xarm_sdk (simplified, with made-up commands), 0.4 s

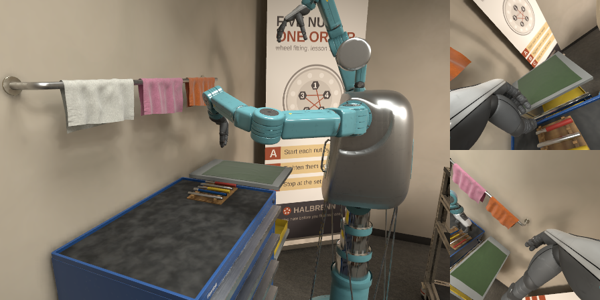R 338 -78 1595, 0 0 -100, 100 0 0, 96, tips 15 -12 123, 21 106 124, 4 106 125. L 523 234 1168, 0 0 -100, -32 95 0, 22, tips 15 -28 124, 21 -65 125, 4 -66 125. Base. Camera -27 1288 1439, 44 -86 -24, -89 -46 -1
right.set_servo_cartesian([337.7, -78.3, 1595.2, -180.0, 0.0, 90.0])
right.set_gripper_position(850)
right.move_thumb(15.0, -12.0, 123.1)
right.move_index(21.2, 105.6, 124.3)
right.move_middle(4.0, 106.3, 125.3)
left.set_servo_cartesian([523.4, 234.4, 1167.8, 180.0, 0.2, -161.3])
left.set_gripper_position(198)
left.move_thumb(15.2, -28.0, 124.4)
left.move_index(21.0, -65.2, 125.4)
left.move_middle(4.2, -65.6, 125.2)
base.move(0.0, 0.0, 0.0)

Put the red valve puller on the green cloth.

right.set_servo_cartesian([337.4, -78.4, 1595.3, -180.0, -0.1, 90.0])
left.set_servo_cartesian([534.8, 226.7, 1097.8, 180.0, 0.1, -170.0])
left.move_thumb(15.3, -28.1, 124.4)
left.move_index(21.0, -65.8, 125.5)
left.move_middle(4.2, -65.2, 124.4)
base.move(-0.1, 0.2, 0.0)
